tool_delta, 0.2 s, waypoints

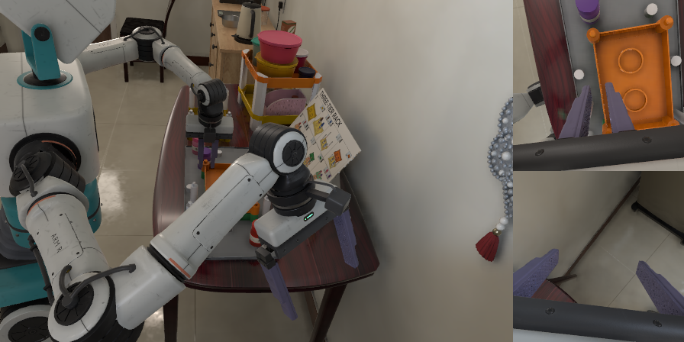R 168 517 429, 41 91 -10, -75 27 -60, 128. L -69 707 1014, -3 98 18, 99 0 12, 24. Base. Camera 1626, 7 58 81, 99 -12 0

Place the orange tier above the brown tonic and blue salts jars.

R500500500 L495501505499499500500 B500500500
